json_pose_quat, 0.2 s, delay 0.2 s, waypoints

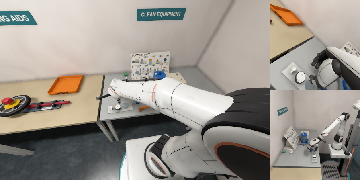R 468 214 114, 3 -5 -100, 99 16 2, 36, tips 21 38 176, 34 95 178, 9 95 178, -14 57 93, -30 55 84. Base. Camera 19 146 691, 67 -9 -74, -14 -99 0
{"arm": {"position": [0.468, 0.214, 0.114], "rotation": [0.025, 0.648, 0.761, -0.009], "gripper": 0.036, "thumb": [0.021, 0.038, 0.176], "index": [0.034, 0.095, 0.178], "middle": [0.009, 0.095, 0.178], "ring": [-0.014, 0.057, 0.093], "little": [-0.030, 0.055, 0.084]}, "base": [0.000, 0.000, 0.000]}

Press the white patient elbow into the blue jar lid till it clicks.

{"arm": {"position": [0.442, 0.277, 0.075], "rotation": [0.011, 0.678, 0.735, -0.004], "ring": [-0.014, 0.058, 0.093], "little": [-0.029, 0.055, 0.085]}}
